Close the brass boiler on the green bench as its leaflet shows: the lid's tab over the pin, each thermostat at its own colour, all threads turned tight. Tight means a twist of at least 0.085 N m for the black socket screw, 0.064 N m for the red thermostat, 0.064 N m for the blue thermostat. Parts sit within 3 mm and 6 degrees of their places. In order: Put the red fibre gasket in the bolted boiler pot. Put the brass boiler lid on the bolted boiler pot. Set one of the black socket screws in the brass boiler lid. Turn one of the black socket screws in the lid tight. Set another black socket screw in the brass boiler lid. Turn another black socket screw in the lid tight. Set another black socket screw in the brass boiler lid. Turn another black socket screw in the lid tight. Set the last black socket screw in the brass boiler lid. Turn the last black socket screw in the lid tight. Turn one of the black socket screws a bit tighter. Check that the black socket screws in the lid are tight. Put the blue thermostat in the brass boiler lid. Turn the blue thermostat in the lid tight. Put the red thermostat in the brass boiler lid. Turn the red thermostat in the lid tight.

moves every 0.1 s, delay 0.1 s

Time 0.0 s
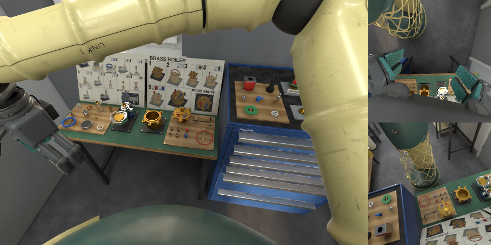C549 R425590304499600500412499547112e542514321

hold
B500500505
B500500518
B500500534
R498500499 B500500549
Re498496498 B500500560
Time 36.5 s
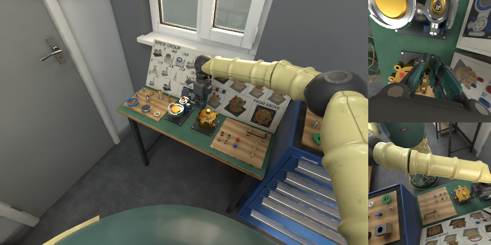C549 R522659425500600500566500575011e589568330

R509500505500553500500
R509500503500554500500
R510500501500553499500
R509500499500551499510
R504499500500521499507e503502499
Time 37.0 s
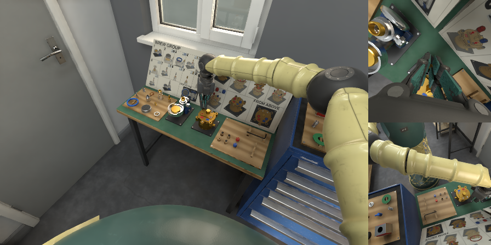C549 R527659427499600500599501487008e588565330

R496499500500479499500e501509500
R491500500500454500500
R490499499500447500500
R491500497500446500500
R492500495500446500500
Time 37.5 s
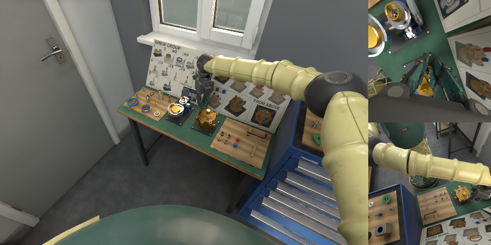C549 R524659426500600500592500539016e589568330

R494500494500453500485
R499501499500491500500e499494499
R504501504500532500500
R508501506500551499500
R509501504500554499500
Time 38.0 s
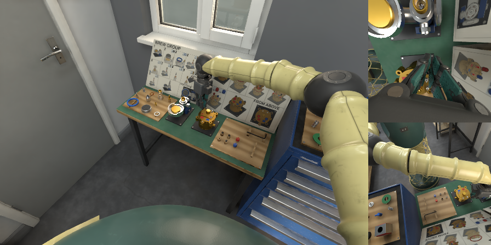C549 R524659426500600500585500553008e588568331

R510501503501554499500
R510501500501554499500
R507501500501537499510
R499500500500496500507e501503500
R493500501500462500500e499510501
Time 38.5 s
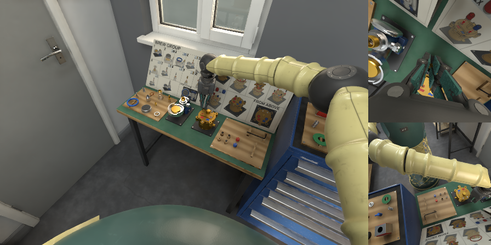C549 R528659427500600500597500477015e589564330

R491500500500449499500
R491499497500446499500
R490500495500446500500
R492501494500447500485
R496500497500474500500e500496499
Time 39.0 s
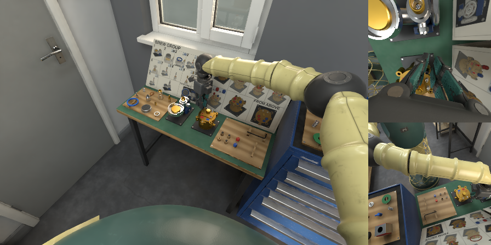C549 R523659425500600500575500566012e588569330

R503500502500517500500e497491500
R507501505500545500500
R509501505500554500500
R510501503500555500500
R510501501500553499500
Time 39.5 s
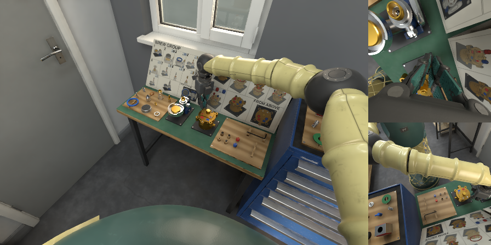C549 R525659427499600500597501523008e588566331

R509501499500549499500
R506501499500532499500
R502501499500512499500
hold
hold
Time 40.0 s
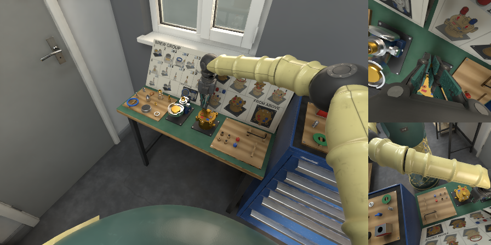C549 R528659427500600500594500465008e589563330

R496500501500478500510e500509501
R492499501500456500507
R491500500501448500500
R490499498501446500500
R490500496500446500500
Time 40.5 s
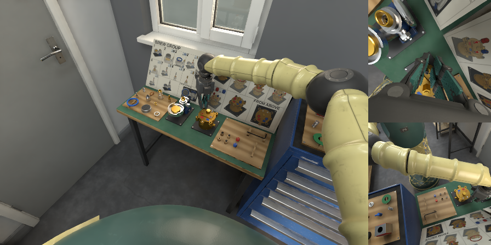C549 R525659427500600500597500526015e589567330

R492500494500446500500
R495501496500463500485e500499500
R501500501500505500500e496493501
R506500505500540500500e495491501
R508500505500553500500
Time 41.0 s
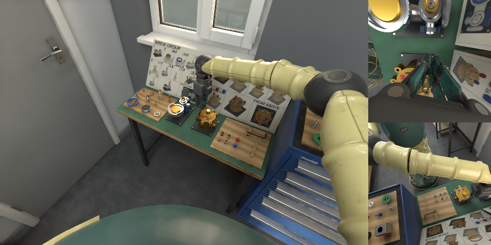C549 R523659426500600500577500564008e588568331

R509500504500554500500
R510500502500553499500
R510500500500552499510
R504500500500524499507e503499498
R497499500500482499500e499508502
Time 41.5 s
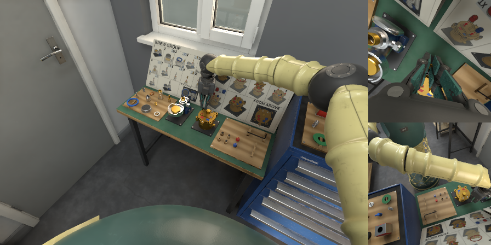C549 R528659427499600500597501475015e588563330

R492500500500456499500
R490498499501448500500
R490499497500446500500
R492501495500446500500
R493502494500451500485
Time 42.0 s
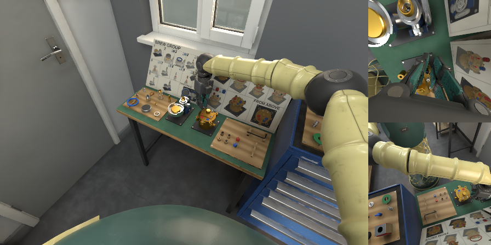C549 R523658426500600500584500555015e588567331

R498501498500487500500
R504499504500528500500
R508500505500549500500
R510500504500555500500
R510500502500555499500
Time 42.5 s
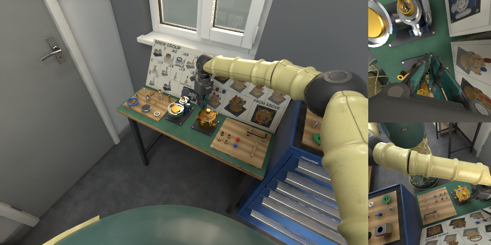C549 R524659426499600500593501537008e589568330

R510500500500553499500
R507500499500538499510
R500499500500499499507e501504500
R493498500500465499500
R491500500500451499500
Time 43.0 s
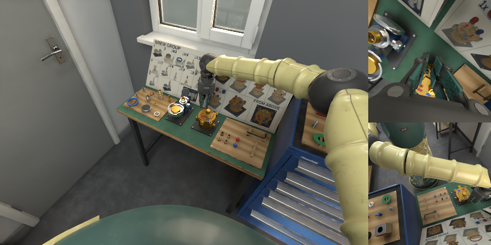C549 R527659427500600500600500490015e590566330

R491500498500448500500
R491500496500447500500
R492500494500447500500
R496501496500467500485e499496500
R501501501500509500500e497492500
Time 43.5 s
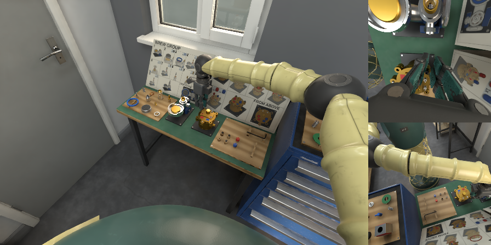C549 R522659425500600500566500575015e589570330

R506499505500541500500
R509499505500553500500
R510499504500555500500
R510499502500553499500
R509499500500551499510
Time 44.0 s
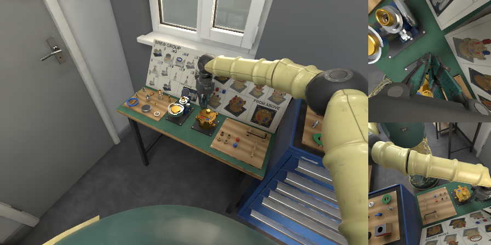C549 R526659427499600500600501507009e588567330

R504499500500521499506
R496498501500479499500e499505500
R491498500500454499500e498510501
R490500498500447499500e498509501
R491500496500446500500e500505500
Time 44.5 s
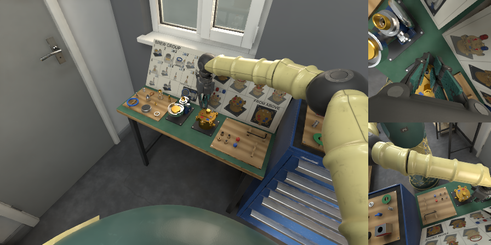C549 R525658427500600500598500520015e589567330

R492500495500447500500e502504499
R493500495500454500485e501503500
R499501499500491500500e498494500
R505501504500532500500
R508500505500551500500
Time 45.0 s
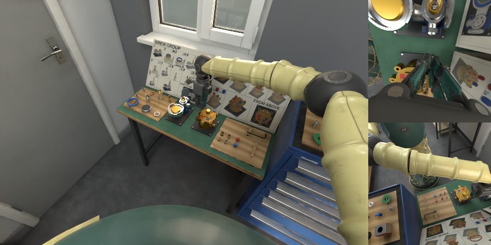C549 R523659425500600500573500569008e588568331

R509501504500554500500
R510501502500553500500
R510501500500552499500
R507500499500536499510
R499500500500496499507e501503499
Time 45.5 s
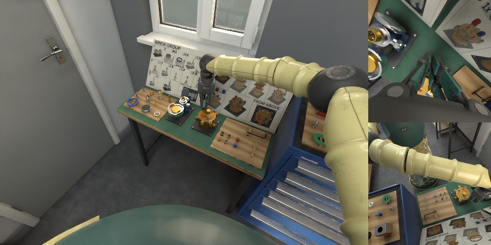C549 R527659427499600500598501478008e589565330

R493500500500462499500e499511501
R490500500500449499500e497509501
R491499498500446500500
R491499495500446500500
R493501494500446500485
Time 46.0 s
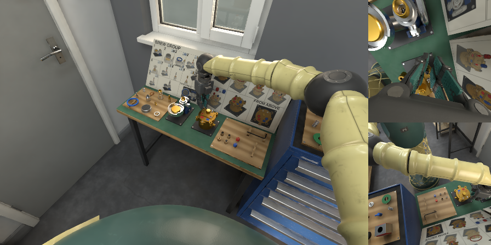C549 R524659426500600500587500550015e588568331

R496501497500474500500e498495500
R503501503500518500500
R507501506500546500500
R509501505500554500500
R510501503501554499500
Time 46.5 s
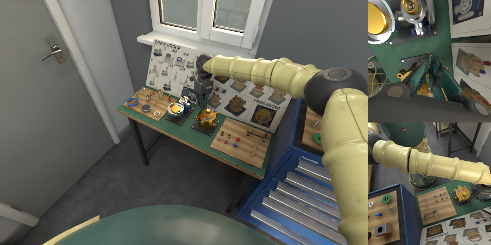C549 R524659426499600499591501542008e588566331

R510501501501553499500
R509501500500548499510
R502500500500513499507e501502500
R495500501500472499500
R491500500500452499500
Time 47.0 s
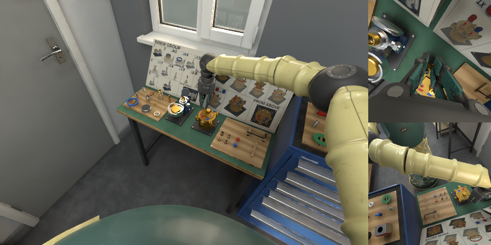C549 R527659427499600500599501485015e589564330

R490498498500447500500
R491500496500447500500
R492501495500446500500
R494501495500459500485
R500500500500500500500
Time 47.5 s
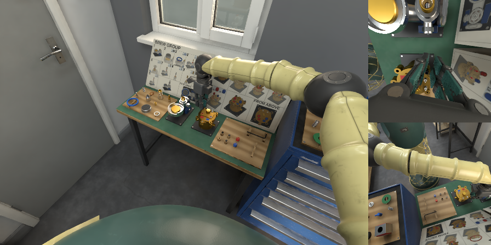C549 R522659425500600500568500574015e588568330

R506500504500537500500
R509500505500552500500
R510500504500555500500
R510500502501555499500
R510500500501553499500
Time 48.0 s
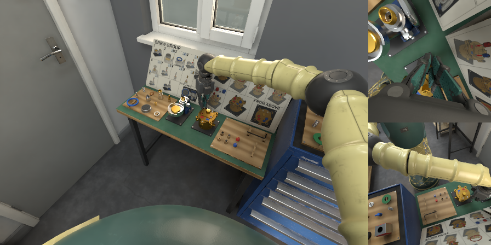C549 R526659427499600500599501511008e588567330

R507500499500540499500
R503501499499519499500
R501500500500505499500
R500500500
hold
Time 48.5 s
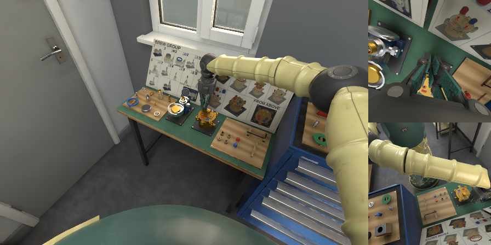C549 R528659426500600500594500465008e589564330

R498500501500488500510
R494500501500467500507e500510501
R491500500500453500500
R491500499500449500500
R491499497500448500500
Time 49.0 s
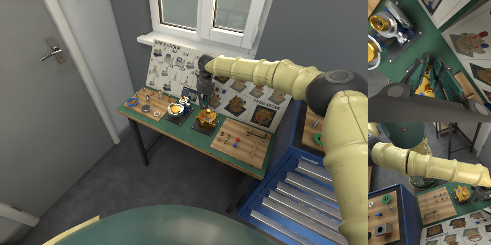C549 R525659427500600500599500516015e589568330

R491500495500448500500
R492500494500448500485
R497501498500479500500e498495500
R503501503500522500500
R507501505500547500500
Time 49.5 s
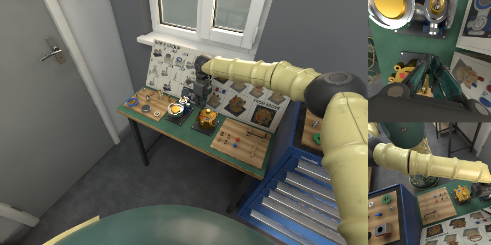C549 R522659425500600500569500572008e589569331

R509501505500554500500
R510501503500554500500
R510501501500553499500
R508501499500545499510
R501500500500508499507e501503500
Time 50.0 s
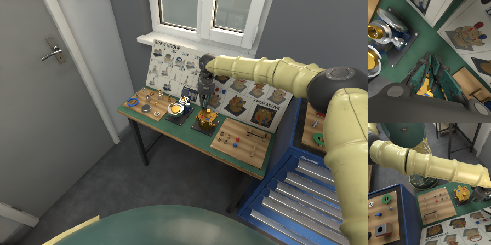C549 R527659427499600500598501482008e589566330

R494500500500469499500
R491500500500451499500
R490499498501447500500
R491499496500446500500
R493500495500446500500
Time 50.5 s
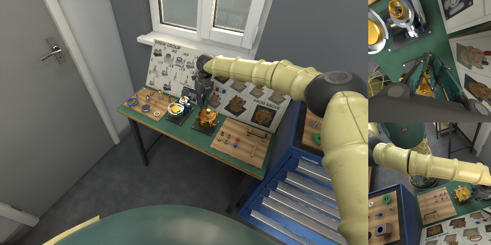C549 R524659426500600500590500545015e589568330

R495501496500463500485e500499500
R500501500500504500500e496492501
R505500504500539500500e494491502
R508499505500553500500
R509499504500554500500
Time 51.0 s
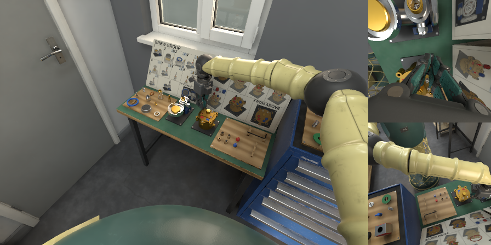C549 R524659426500600500588500548009e588567331

R510499501500553499500
R509500500500552499510
R504499499500525499507e504499498
R497499500500482499500
R492499501500455499500
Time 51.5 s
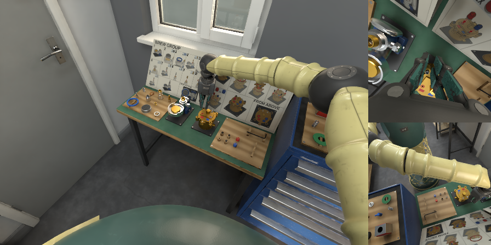C549 R527659427499600500598501480016e589565330

R490499499500448500500
R490500497500447500500
R492501495500446500500
R493501494500451500485
R498500498500487500500e498493500
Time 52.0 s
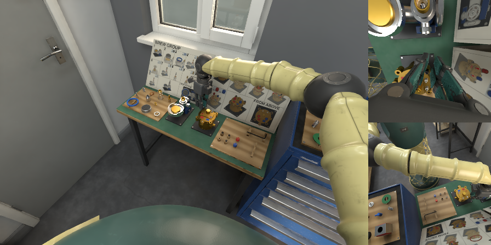C549 R523659425500600500571500570015e588569330

R504500503500528500500
R508500505500550500500
R509500504500555500500
R510500502500554499500
R509500500500552499500
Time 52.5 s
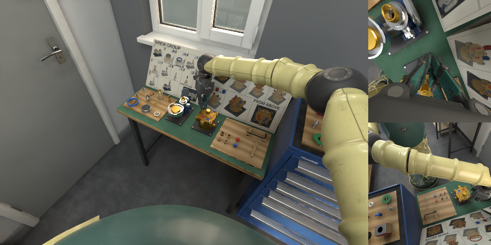C549 R525659427499600500599501517008e588566330

R507500499500539499510
R500499500500500499507e501504500
R493500500500464499500
R490500500500449500500
R491499498500446500500
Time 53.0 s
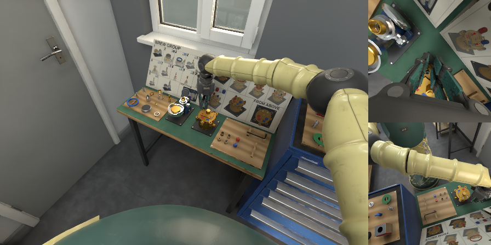C549 R526659427500600500600500510015e588566330

R492500495500446500500
R492501494500446500500
R496500497500470500485
R502500502500514500500
R507500505500544500500
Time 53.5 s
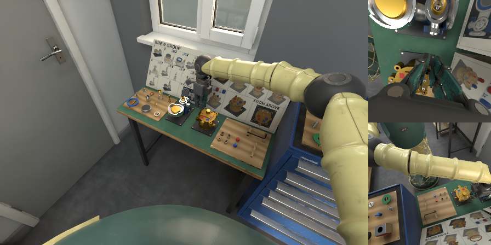C549 R522659425500600500567500574009e589569330

R509501505500553500500
R509501503500554499500
R510501501501554499500
R509501499501550499510
R503500499500516499507
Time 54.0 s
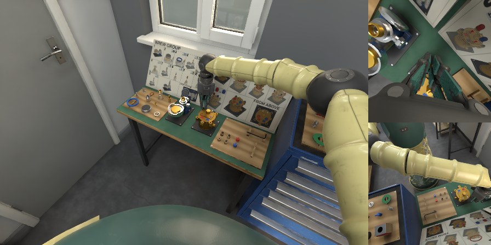C549 R527659427499600500599501485008e589567330

R495500500500475499500e499508501
R491499501500453500500
R491499499500449500500
R492499497500448500500
R491500494500447500500
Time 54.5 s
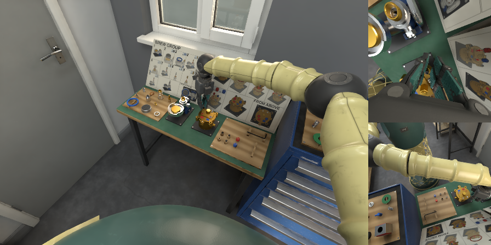C549 R524659426500600500592500539015e589569330

R493501494500454500485e501499499
R499501499500492500500e496492501
R505500504500532500500
R508500505500551500500
R509500504500554499500
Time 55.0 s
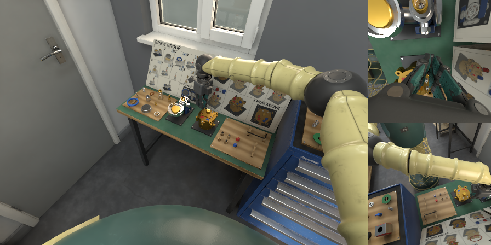C549 R524659426499600500585501553008e588568330

R510500502500554499500
R509500500500553499500
R506500499500535499510e503498499
R499499500500495499507e501505500
R493499500500462499500
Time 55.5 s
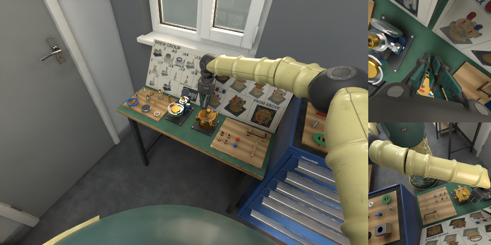C549 R527659427499600500597501477017e589565330

R490500499500448500500
R490500498500446500500
R492500496500446500500
R493500494500446500485
R496500496500474500500e500495499
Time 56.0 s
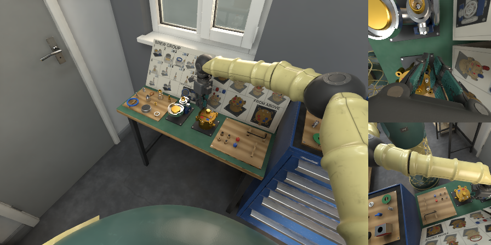C549 R523659425500600500574500567012e589569330

R503501502500518500500e496492501
R507501505500546500500
R509501505500554500500
R509501503500554499500
R510501501500554499500
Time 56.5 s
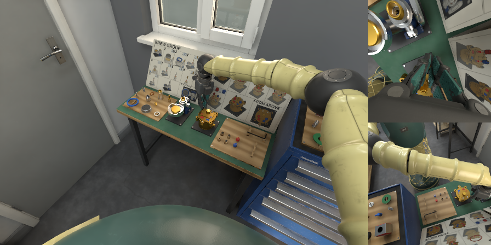C549 R525659427499600500597501523008e588567331

R509501499500549499500
R506501499500532499500
hold
R500501500500502499500
hold
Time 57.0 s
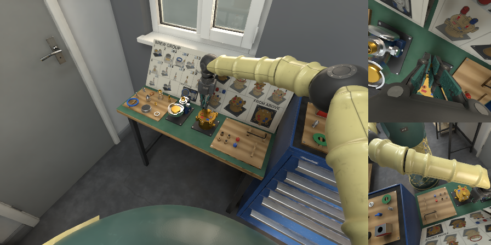C549 R528659427500600500594500465008e589564330

hold
R496500501500478500510e502508499
R492500501500456500507
R490500500501447500500
R491499498501447500500
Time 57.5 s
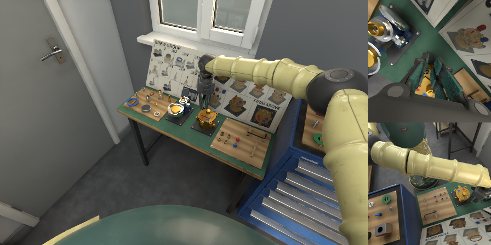C549 R526659427500600500600500506015e589567330

R491499496500446500500
R492500495500446500500
R494501495500463500485e500499500
R501501500500505500500e495492502
R506500504500540500500
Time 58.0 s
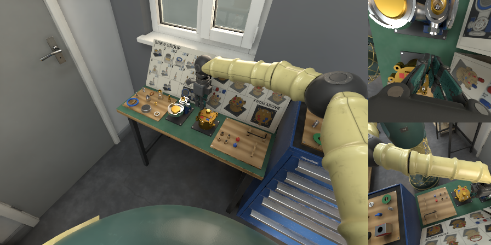C549 R522659425500600501565500576008e589569330

R508500505500553500500
R509500503500554500500
R510500501500554499500
R510500499500552499510
R504500499500525499507e501499500
